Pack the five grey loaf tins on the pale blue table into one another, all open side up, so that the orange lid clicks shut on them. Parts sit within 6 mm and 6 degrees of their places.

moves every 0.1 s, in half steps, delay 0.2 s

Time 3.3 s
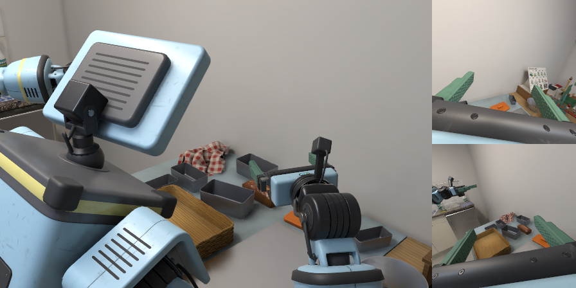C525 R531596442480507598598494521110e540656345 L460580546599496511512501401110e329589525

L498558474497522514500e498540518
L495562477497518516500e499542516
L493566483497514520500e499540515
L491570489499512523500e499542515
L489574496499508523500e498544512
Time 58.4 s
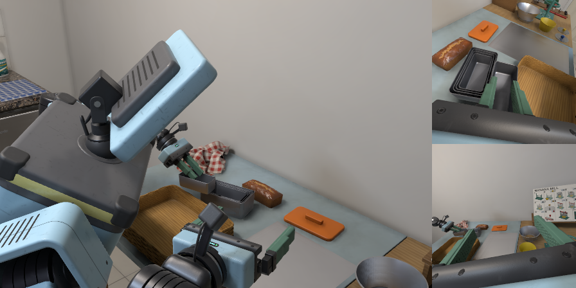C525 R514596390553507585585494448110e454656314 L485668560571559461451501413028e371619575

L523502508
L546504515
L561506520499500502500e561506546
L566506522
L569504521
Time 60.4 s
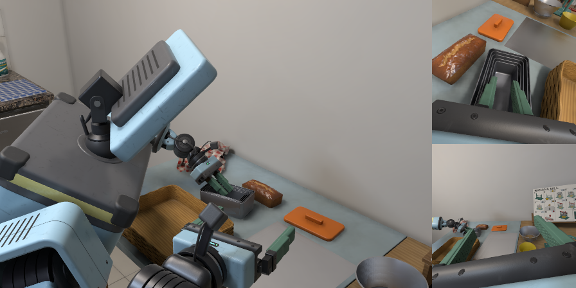C525 R514595390553507585585494448110e454656314 L509687567571559460451500413028e400625593

L497504501500500500490
hold
hold
hold
L500494500
L500470500
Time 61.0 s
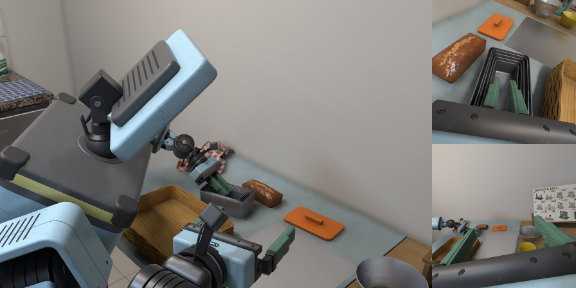C525 R514596391553507585585494448110e454656314 L509688568571559460451500413018e400625592

L507446498
L533442490499504502500
L563452483501506503505
L587476479502508501500
L601498475502510501506
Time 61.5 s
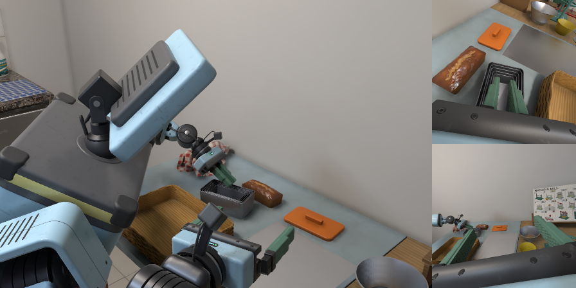C525 R514595390553506585585494448110e454656314 L514677566570559459450500414018e401622593

L606508472501510503500
L606510472501510503503
L606510474502510501500
L606510474502510501503
L606510472502510501500e613510477
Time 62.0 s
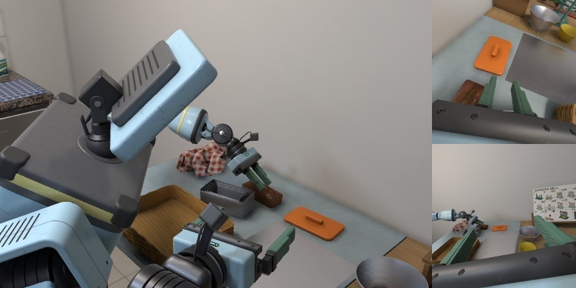C525 R514596391553507585585494448110e454656314 L542676559564561453442500419029e430624597

L599510474502510501500e605508470
L582504481500508500500e589508468
L557506487500504500500
L530502493
L507502498503500499503
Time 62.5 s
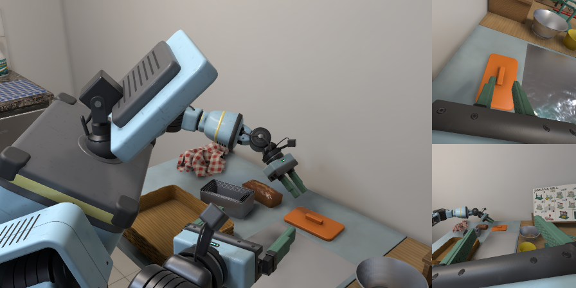C525 R514595390553507585585494448110e454656314 L568679552559561448434499425032e459628590

hold
L500500500500500500500
L500500500
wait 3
L507518492
L516536482
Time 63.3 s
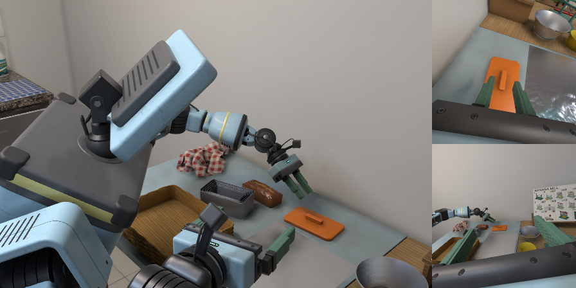C525 R514596390553507585585494448110e454656314 L570679552559562448434500425035e463628588

L521546475500502500500
L521546475
L520542479
L518536483
L515530486
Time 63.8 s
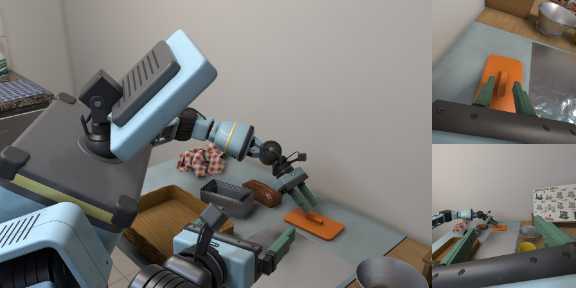C525 R514596390553507585585494448110e454656314 L575689546559562447433500426035e469633585

L512526489
L506514494
hold
hold
hold
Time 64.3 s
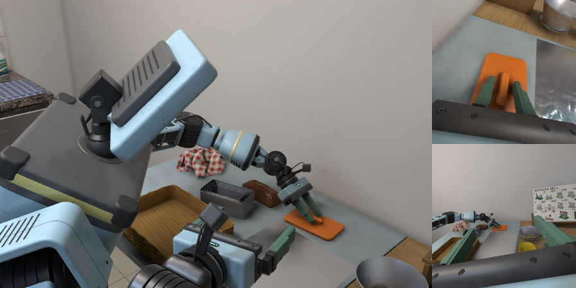C525 R514596390553507585585494448110e454656314 L578696543559562447433500425035e474637581

L500500500500500500465
hold
hold
hold
hold
hold
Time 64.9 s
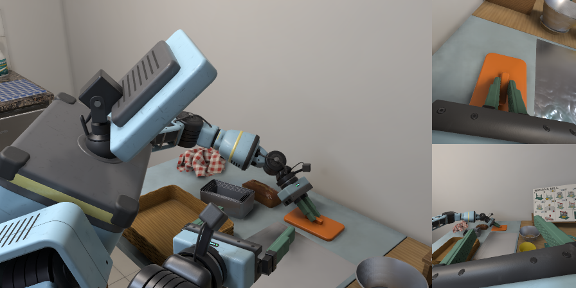C525 R514596390553507585585494448110e454656314 L578696543559562448433500425015e473637581

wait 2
L499472502
L497444501
L486424504500498500500
L470418507
L449424513500496500500
L427444516500494500500
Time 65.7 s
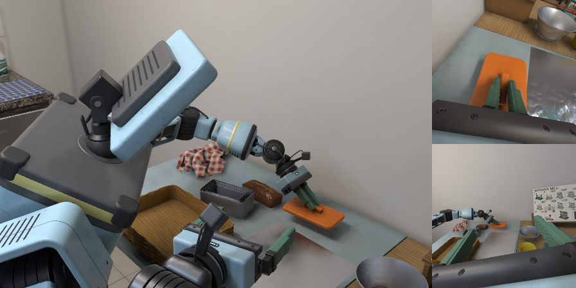C525 R514596390553507585585494448110e454656314 L576683544560561448434500425015e471632584

L409466520500492500500
L398484523499490502500
L395496524499490502500
L395500524498492499500
L393500523498492499500
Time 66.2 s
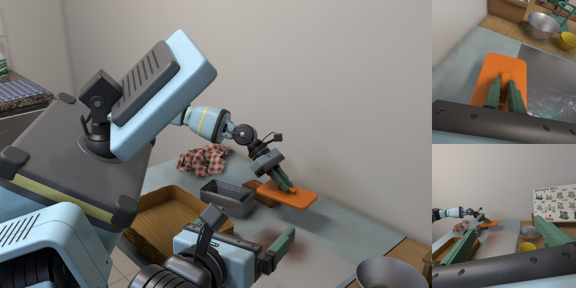C525 R514596391553507585585494448110e454656314 L553672549563562453440500420015e448624594

L394500521500490500500e384504501
Re501498498 L396500522500490500500e382510494
L400500521499492502500e387510485
L418500519499494502500
L441504514500496500500
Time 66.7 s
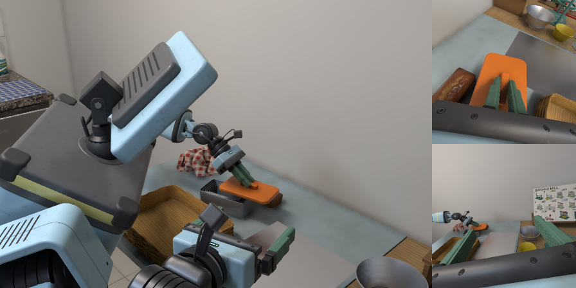C525 R514595390553507585585494448110e454656314 L524672556568561459448500414015e416625596

L470502507500498500500
hold
hold
hold
hold
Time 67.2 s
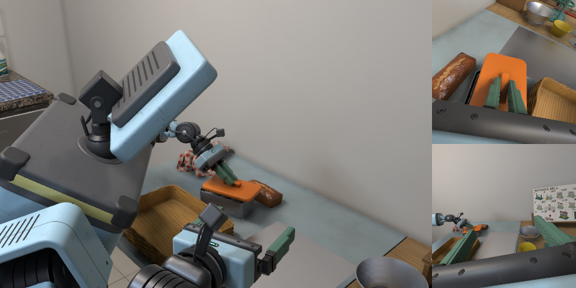C525 R514596390553507585585494448110e454656314 L513672558569562461451500413015e401625593

L489506520504500499500
L479514537509498499500
L479520537511498499500
L487524527512500502500
L496524513
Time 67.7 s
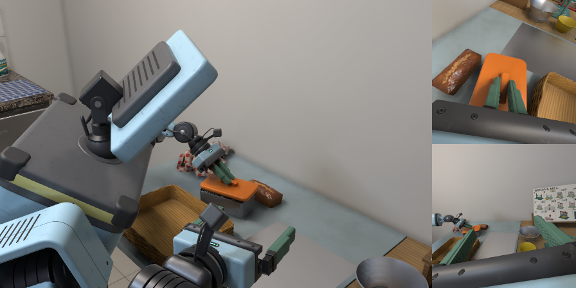C525 R514596391553507585585494448110e454656314 L510674563569563465452504413015e398625592

L499518504
L498508506e496510499
L497504509e492512497
L497504508494500498500e494504498
L499506504490500499500e498506499
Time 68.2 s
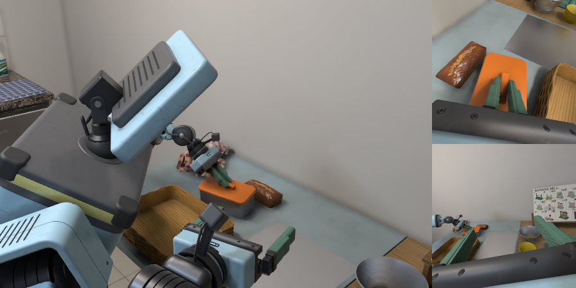C525 R514596390553507585585494448110e454656314 L509679566568565467451507413015e397626591

L499510502489498501500
L500512500491498501500
L500508500494500500500
hold
hold
